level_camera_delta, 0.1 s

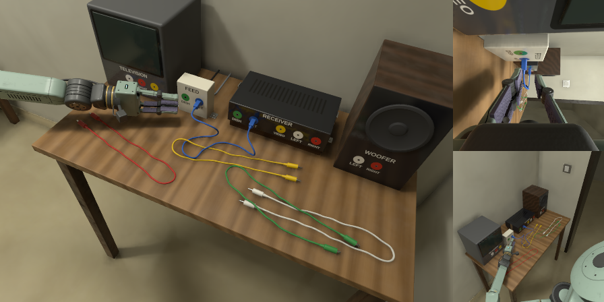R -120 589 695, 99 10 7, 10 -99 -2, 24. Base. Camera 1447, 5 75 66, 100 -6 0

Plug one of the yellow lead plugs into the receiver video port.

R491491498501487506500 B500500500
